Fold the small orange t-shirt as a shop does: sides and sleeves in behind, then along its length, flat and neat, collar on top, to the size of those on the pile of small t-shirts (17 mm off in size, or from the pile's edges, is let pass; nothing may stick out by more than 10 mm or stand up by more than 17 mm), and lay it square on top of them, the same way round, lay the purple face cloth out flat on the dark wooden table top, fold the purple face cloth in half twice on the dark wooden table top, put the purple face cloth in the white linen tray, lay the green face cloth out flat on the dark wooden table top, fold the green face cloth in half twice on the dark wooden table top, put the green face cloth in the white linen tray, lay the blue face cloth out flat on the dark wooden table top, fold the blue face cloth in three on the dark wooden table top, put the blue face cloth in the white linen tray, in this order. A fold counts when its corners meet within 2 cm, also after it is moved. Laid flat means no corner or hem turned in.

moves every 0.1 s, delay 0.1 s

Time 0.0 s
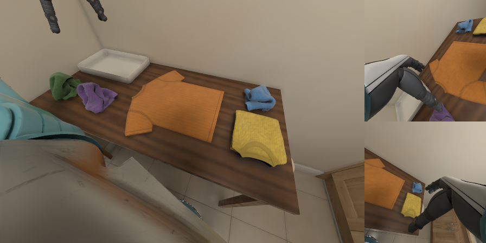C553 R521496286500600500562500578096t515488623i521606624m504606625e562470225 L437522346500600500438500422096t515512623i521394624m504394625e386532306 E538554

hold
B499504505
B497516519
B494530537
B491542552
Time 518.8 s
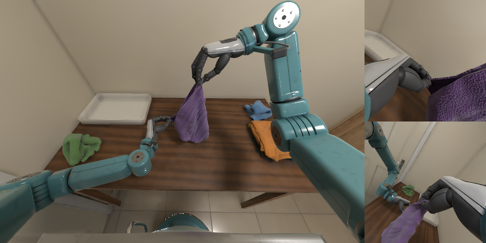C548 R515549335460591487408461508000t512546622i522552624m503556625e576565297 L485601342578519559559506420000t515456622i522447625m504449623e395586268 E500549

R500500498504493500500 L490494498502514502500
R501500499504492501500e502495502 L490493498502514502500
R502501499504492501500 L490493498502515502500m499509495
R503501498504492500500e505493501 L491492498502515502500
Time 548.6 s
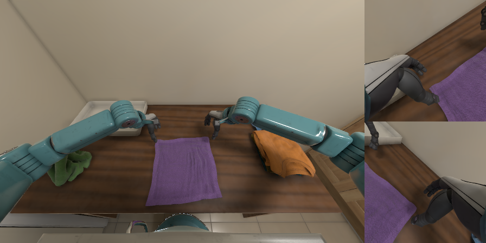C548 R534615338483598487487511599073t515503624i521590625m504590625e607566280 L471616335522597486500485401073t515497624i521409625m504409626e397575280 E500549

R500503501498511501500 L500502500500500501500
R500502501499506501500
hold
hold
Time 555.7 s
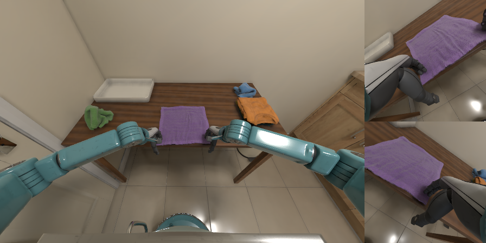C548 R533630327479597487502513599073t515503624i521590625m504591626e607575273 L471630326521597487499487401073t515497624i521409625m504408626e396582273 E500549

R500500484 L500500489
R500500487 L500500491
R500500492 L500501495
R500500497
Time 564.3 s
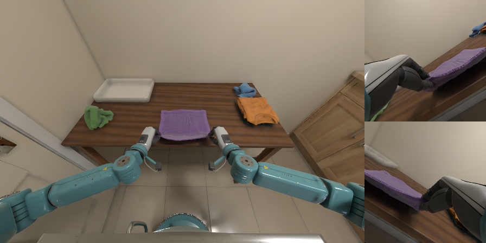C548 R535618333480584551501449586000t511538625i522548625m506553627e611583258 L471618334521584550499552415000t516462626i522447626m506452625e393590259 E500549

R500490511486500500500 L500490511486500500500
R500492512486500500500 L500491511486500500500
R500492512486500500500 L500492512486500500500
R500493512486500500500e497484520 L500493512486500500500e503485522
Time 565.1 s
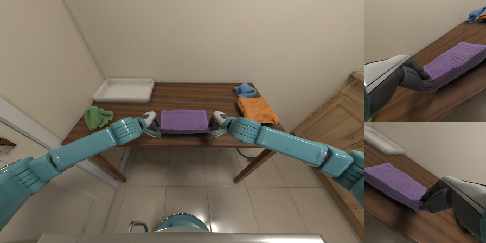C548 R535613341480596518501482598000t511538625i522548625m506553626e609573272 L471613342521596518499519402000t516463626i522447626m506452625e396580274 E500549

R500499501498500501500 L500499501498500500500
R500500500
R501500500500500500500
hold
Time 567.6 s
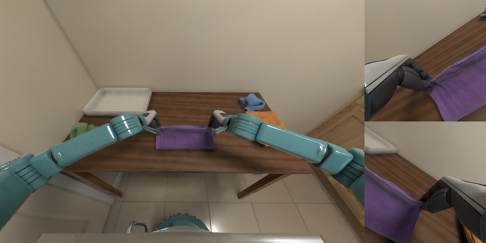C548 R535613341479596517501483599000t511538625i522548625m506553626e609573272 L471613342521596516499517401000t516463626i522447626m506452625e396580275 E500549

hold
R500501502497500500500 L500501502497500500500
R500502504493500500500 L500502504493500500500
R501502506490500500500 L500502506490500500500
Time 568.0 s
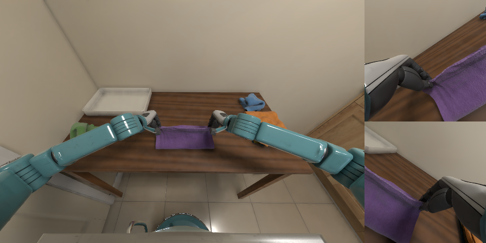C548 R535613341479597516501484599000t511538625i522548625m506553626e609573273 L471613342521597515499516401000t516463626i522447626m506452625e396580275 E500549

R501503507487500500500 L500503507487500500500
R500505508485500500500 L500505508485500500500
R500506509485500500500 L500505509485500500500
R500507509486500500500 L500506509486500500500
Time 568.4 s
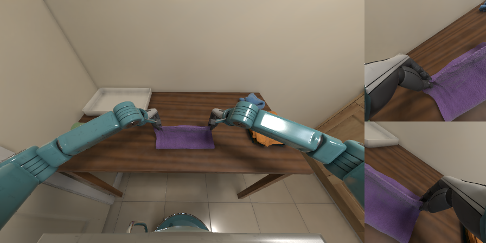C548 R535614343479598498501502600000t511538625i522548625m506553626e606570278 L472615344521598498499498400000t516463626i522448626m506452625e400577280 E500549

R501508509486500500500 L500507509486500500500
R501508509485500500500 L500509509485500500500
R500509510485500500500 L500509510485500501500
R500511510485500500500 L500511510485500501500i496529485m499511493
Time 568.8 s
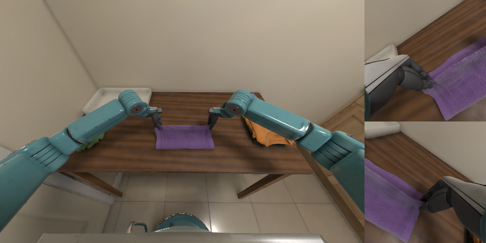C548 R536617346479595478501523597000t511538625i522548625m506553626e600569284 L472617347521595477499477403000t516463626i522448626m506452625e406575286 E500549

R500512510486500499500 L500512510486500500500
R500513510486500500500 L500513510486500500500
R500514510486500500500 L500514510486500500500
R500513508488500500500 L500512509489500500500
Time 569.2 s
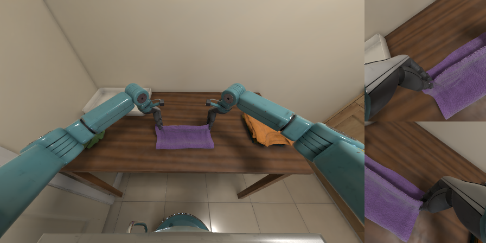C548 R535623350478587456501546589000t511538625i522548625m506553626e588568291 L472623351520587455499454411000t516463626i522448626m505452625e418572293 E500549

R500509506492500500500 L499510506492500500500
R500504503496500500500 L499505503496500500500
hold
hold
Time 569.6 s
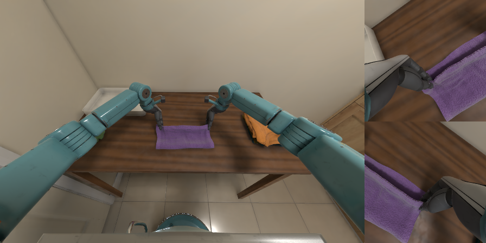C548 R535626352478582447500555584000t511538625i522548625m506553626e582567294 L472626353520582446498445416000t516463626i522448626m505452625e423571295 E500549

hold
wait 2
L500500499
hold
hold
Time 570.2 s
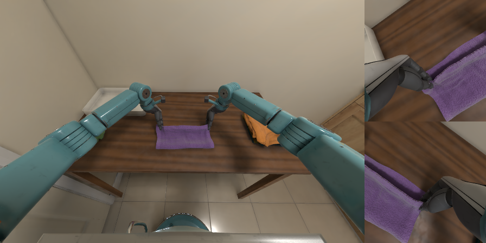C548 R535626352478582447501555584000t511538625i522548625m506553626e583567294 L472626352520582447498446416000t516463626i522448626m505452625e423571295 E500549

hold
R501502501 L500502501499500500500
R501503502499500499500 L500503502
R501504504 L501503503499500500500
R501504505498500500500 L501504504498500501500
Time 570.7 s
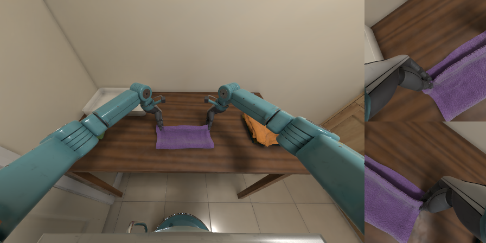C548 R536627352479582446501555583000t511538625i522548625m506553626e582567294 L472627353520582446499445416000t516463626i522448626m505452625e424571296 E500549

R502505505 L502505505
R502505505498500500500 L502505505498500500500
R501505505 L501505505498499500500
R501505505499500499500 L501505505498500500500
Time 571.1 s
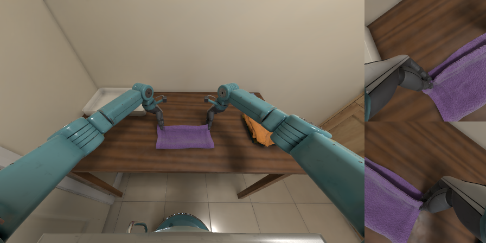C548 R536629355478580444501558582000t511538625i522548625m506553626e577567296 L472629355520580443499442418000t516463626i522449626m505452625e430569297 E500549

R501504504499500499500 L502504504499500500500
R502503503 L501503503499500500500
R501502502499500500500
hold
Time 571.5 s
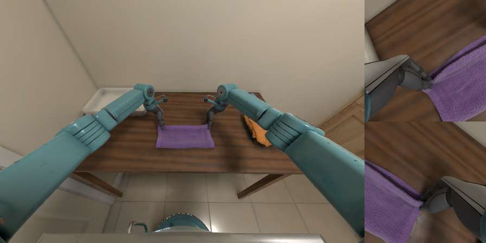C548 R537630356479579443501559581000t511538625i522548625m506553626e573566297 L473630356520579442499441419000t516463626i522449626m505452625e433568299 E500549

R500500500
hold
hold
hold
R500499499i496475486 L500499499i496528485
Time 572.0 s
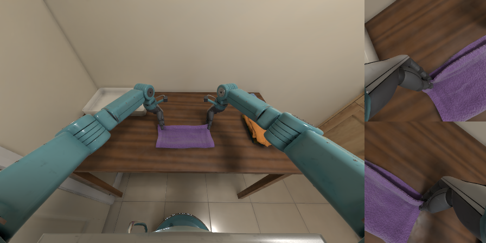C548 R537630356479579443501559581000t511538625i522548625m506553626e573566297 L473630356520579442499441419000t516463626i522449626m505452625e433568298 E500549

R500498498t507534485i497482491m499488494 L500499498t503464483i497522489m500508495
R501498497500501501500t505513495i499500499m499498498 L500498497t501485494i499506497m499497499
R501498497t504505499i499503500m499500499 L500498497t499494498i499501499m499496500
R500498497501500500500t505498499i500510500m500506500 L500497497501500500500t499501498i499494499m498490501
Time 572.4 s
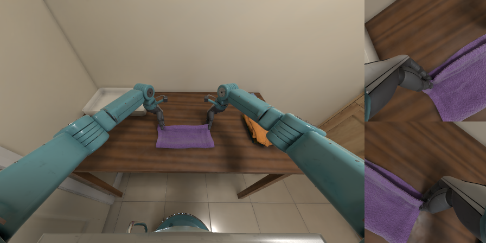C548 R537630355478579443502559581000t511538625i521552626m504553625e576566296 L473630355520579442499441419001t516463626i522447626m505449624e432569298 E500549

R499497497502500500500t505501499i500504500m500502500 L500497497503500500500t499498499i499498499m499495501
R500498499504500500500t504495499i500508499m500507500 L499498499505500500500t500503498i500493498m499490500
R500498502506500500500t501498500i500502500m500502500 L500498502506500500500t500502499i500496499m500497500
R500499505508500500500t499493500i500506500m500507500 L500499505508500500500t500508500i500492500m500494500
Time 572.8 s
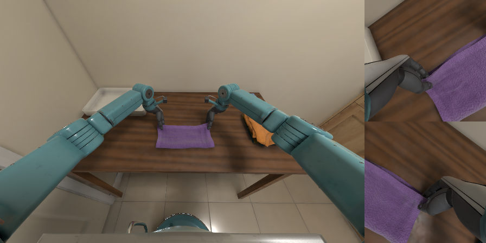C548 R537629355478582447502554584009t516535624i521560625m504559625e580567295 L473629355520583447499446416009t515464624i521441624m504439625e427571296 E500549

R500499507509500500500t499489500i500510500m500510500 L500499507509500500500t500512501i500490501m501491500
R500500508510500500500t499488500i500511500m500511500e511500497 L500500508509500500500t500511501i500490501m500490500
R500499509510500500500 L500500508509500500500m500493500e491501497
R500498509510500500500i500503500 L501498508511500500500
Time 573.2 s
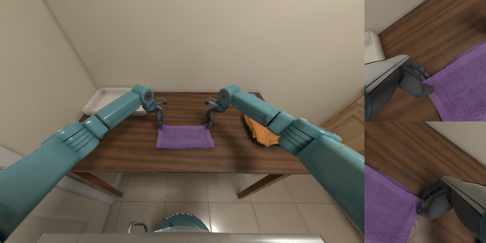C548 R537629358479589459502542591031t515524624i521570625m504570625e584568293 L473629359520589458499458409031t515476625i521430625m504430625e423572295 E500549

R500495507511500500500t500499500 L500495508512500500500
R500489505513500500500 L500489506513500500500
R500482503514500500500 L499482504514500500500
R500475499515500500500 L500475499514500499500
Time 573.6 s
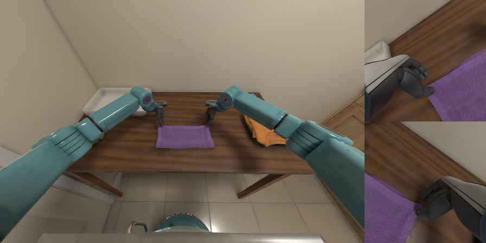C548 R537626361479594474502527596033t515523624i521571625m504571625e588568291 L473626362520594473499473404033t515477625i521429625m504429625e419573293 E500549

R500472496514500501500 L500472496513500499500
R500480497508500501500 L500480496509500500500
R500493499503500500500
hold
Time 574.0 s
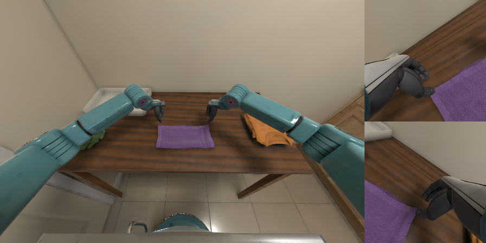C548 R537617361479597489502512599033t515523624i521571625m504571625e596567287 L473617361520597489499489401033t515477625i521429625m504429625e411573290 E500549

hold
L501499500
hold
hold
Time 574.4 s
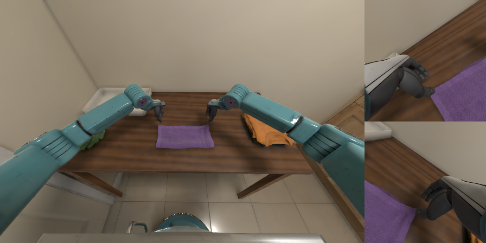C548 R537617361479597489502512599033t515523624i521571625m504571625e596567287 L473617361520597488499488401033t515477625i521429625m504429625e411573290 E500549

L501500501
hold
hold
hold
B498500500
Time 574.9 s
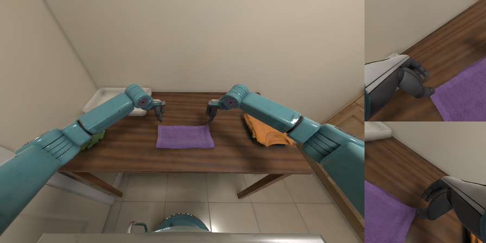C548 R537617361479597489502512599033t515523624i521571625m504571625e596567287 L473617361521597488499488401033t515477625i521429625m504429625e412573290 E500549

B490499500
R500499499 B476499500
B461498500
B451497499
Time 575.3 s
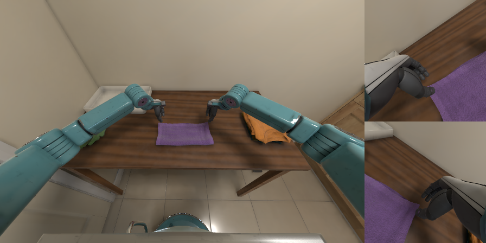C548 R537617361479597488502512599033t515523624i521571625m504571625e596567289 L473617361520597488499488401033t515477625i521429625m504429625e412573292 E500549

B448497499
B453497500
R500501501 B464498500
B481499500
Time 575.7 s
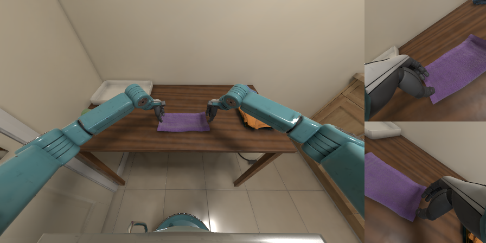C548 R537616361479597489502512599033t515523624i521571625m504571625e596567290 L473616362520597488499488401033t515477625i521429625m504429625e412573293 E500549

hold
hold
hold
hold
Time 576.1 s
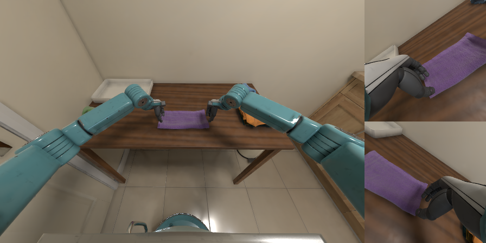C548 R537617361479597489502512599033t515523624i521571625m504571625e596567287 L473617361520597488499488401033t515477625i521429625m504429625e412573290 E500549

hold
L500500500
hold
hold
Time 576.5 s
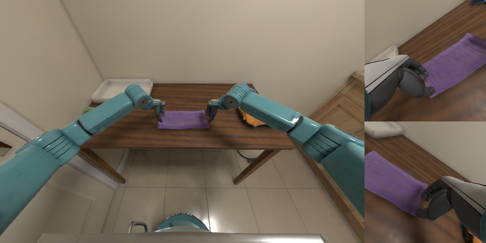C548 R537617361479597489502512599033t515523624i521571625m504571625e596567287 L473617361520597488499488401033t515477625i521429625m504429625e412573290 E500549

R496500500501496501500 L501500501501499500500i500501500m500501500
R492500500503492501500t500501500i500499500m500499500 L503500503503498500500
R489500500505488502500 L505500506505498501500t500499500
R486500500506485503500 L506500507506497501500
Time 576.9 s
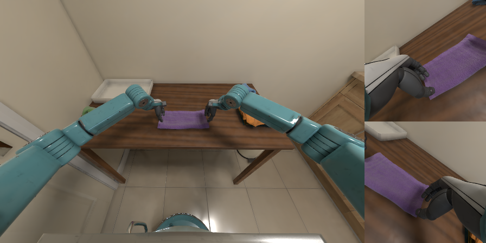C548 R534617361478597490492508599032t515523624i521570625m504570625e596568287 L474616363520598492501492400032t515477625i521430625m504430625e412574290 E500549

R485500501506483504500 L506501508507496501500
R485501501507482504500 L506501508507496500500
R487501501507482503500 L505501509507496500500
R488501501506482503500 L504501510508496501500
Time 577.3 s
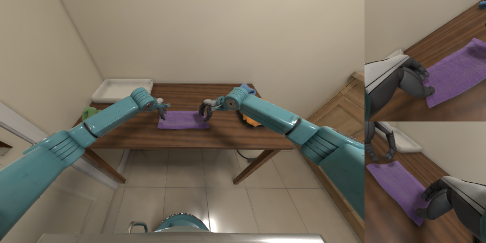C548 R529617362476597494470499595031t515524624i521570625m504570625e596569287 L476617366520598502506501400031t515476625i521430625m504430625e414575290 E500549

R489501502506482504500 L504501510508496501500
R490502502507482504500 L504502511507496501500
R492502502507482503500 L504502511507496501500
R493502503507482503500 L503502511507497501500
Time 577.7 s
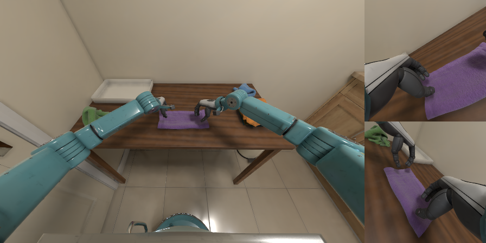C548 R524618362473596496444487582031t515524624i521570625m504570625e593570287 L478617372518597515513512402031t515476625i521430625m504430625e418577290 E500549

R494502504506483503500 L502503511507497501500
R495502504506483503500 L502503511507496501500
R498503504507483503500 L502503512507496500500
R499505505506484503500 L502504512507497500500
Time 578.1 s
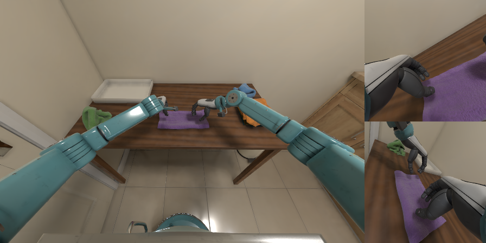C548 R522618364469595498427478564031t515524624i521570625m504570625e588572289 L479618377516595525517522404031t515476625i521430625m504430625e422579290 E500549

R500512509504490502500 L500512513
R499518512 L500519513
R500521512501499500500 L499521512
R500517510 L500517509
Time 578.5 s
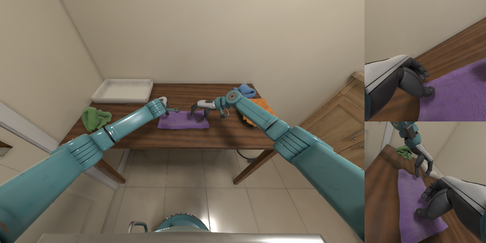C548 R521625368467594498422474556031t515524624i521570625m504570625e579574292 L479625382516595529519526405031t515476625i521430625m504430625e427580291 E500549

R500510505 L500510504
L500503501
hold
hold
hold
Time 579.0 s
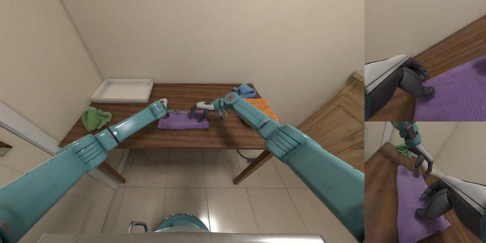C548 R521627370467594498422474556031t515524624i521570625m504570625e575574293 L479627383516595529518526405031t515476625i521430625m504430625e429580291 E500549

hold
hold
L499500501
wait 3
R500501501 L500502500
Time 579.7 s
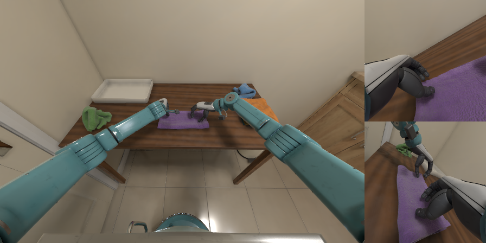C548 R521627370467594498422474556031t515524624i521570625m504570625e576574292 L479627384516595529519526405031t515476625i521430625m504430625e428580291 E500549

R500503501 L500505500
R499505500 L501507500
R500507499 L501506501
R500506500 L501505501
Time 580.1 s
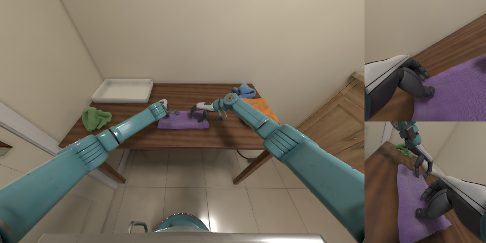C548 R521629370467594498422474556031t515524624i521570625m504570625e574574293 L479629384516595529519526405031t515476625i521430625m504430625e430581290 E500549

hold
R499501500 L500503500
R499501500 Lt501501500
L500503501
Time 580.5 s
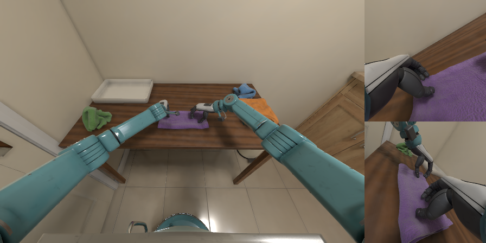C548 R521630370467594498422474556031t515524624i521570625m504570625e573574293 L479630384516595529518526405031t515476625i521430625m504430625e430581291 E500549

hold
R500501500
L500502500
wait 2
R499501498
R499501495500501500500t501499500 L501502501500501500500
